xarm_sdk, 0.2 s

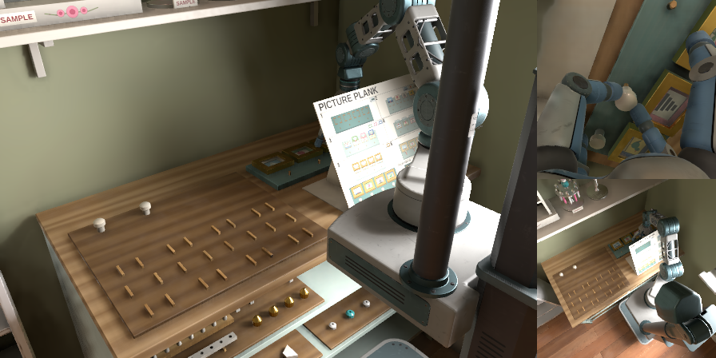R 546 -267 68, 0 0 -100, 95 -31 0, 20, tips 0 -20 155, 97 0 156, 0 19 155, -98 0 156. Base. Camera -375 694 645, 72 -51 -48, -59 -80 -4
arm.set_servo_cartesian([546.1, -266.5, 68.1, 180.0, 0.1, 71.7])
arm.set_gripper_position(107)
arm.move_thumb(0.0, -19.7, 154.7)
arm.move_index(97.2, 0.0, 155.7)
arm.move_middle(0.0, 19.4, 154.9)
arm.move_ring(-97.7, 0.0, 155.9)
base.move(0.0, 0.0, 0.0)

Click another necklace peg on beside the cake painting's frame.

arm.set_servo_cartesian([546.2, -266.6, 64.4, 180.0, 0.1, 71.7])
arm.set_gripper_position(27)
arm.move_thumb(0.0, 3.3, 141.6)
arm.move_index(96.8, 0.0, 155.9)
arm.move_middle(0.0, -15.3, 130.6)
arm.move_ring(-97.6, 0.0, 155.9)
